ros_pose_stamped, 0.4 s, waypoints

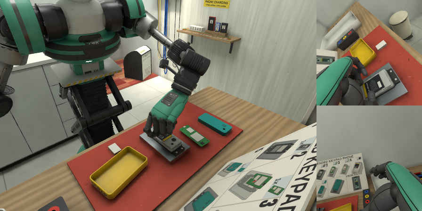R 406 -345 274, 51 66 -55, 86 -39 33, 96, tips 15 -12 123, 21 106 124, 4 106 125, -13 107 122, -28 104 102. L 545 14 52, 0 1 -100, -7 100 1, 22, tips 16 -22 106, 16 -75 108, 6 -44 73, -10 -40 65, -21 -39 59. Base. Camera 871 -253 425, -66 51 -55, 61 79 0
right_pose: {position: {x: 0.4061, y: -0.3450, z: 0.2741}, orientation: {x: -0.698, y: -0.539, z: -0.457, w: 0.116}}
right_gripper: {position: 0.0960}
right_thumb: {thumb_x: 0.0150, thumb_y: -0.0120, thumb_z: 0.1231}
right_index: {index_x: 0.0211, index_y: 0.1056, index_z: 0.1242}
right_middle: {middle_x: 0.0040, middle_y: 0.1063, middle_z: 0.1253}
right_ring: {ring_x: -0.0125, ring_y: 0.1067, ring_z: 0.1216}
right_little: {little_x: -0.0281, little_y: 0.1044, little_z: 0.1022}
left_pose: {position: {x: 0.5447, y: 0.0137, z: 0.0523}, orientation: {x: -0.036, y: 0.999, z: 0.005, w: 0.000}}
left_gripper: {position: 0.0225}
left_thumb: {thumb_x: 0.0163, thumb_y: -0.0218, thumb_z: 0.1060}
left_index: {index_x: 0.0162, index_y: -0.0751, index_z: 0.1081}
left_middle: {middle_x: 0.0061, middle_y: -0.0436, middle_z: 0.0731}
left_ring: {ring_x: -0.0099, ring_y: -0.0404, ring_z: 0.0652}
left_little: {little_x: -0.0211, little_y: -0.0390, little_z: 0.0589}
base: {forward: 0.0000, left: 0.0000, turn_left: 0.000}

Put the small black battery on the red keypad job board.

right_pose: {position: {x: 0.4058, y: -0.3447, z: 0.2744}, orientation: {x: -0.697, y: -0.539, z: -0.458, w: 0.116}}
left_pose: {position: {x: 0.5447, y: 0.0143, z: 0.0480}, orientation: {x: -0.037, y: 0.999, z: 0.003, w: 0.001}}
left_gripper: {position: 0.0250}
left_thumb: {thumb_x: 0.0163, thumb_y: -0.0191, thumb_z: 0.1061}
left_index: {index_x: 0.0162, index_y: -0.0750, index_z: 0.1071}
left_middle: {middle_x: 0.0061, middle_y: -0.0428, middle_z: 0.0741}
left_ring: {ring_x: -0.0098, ring_y: -0.0404, ring_z: 0.0655}
left_little: {little_x: -0.0207, little_y: -0.0390, little_z: 0.0594}
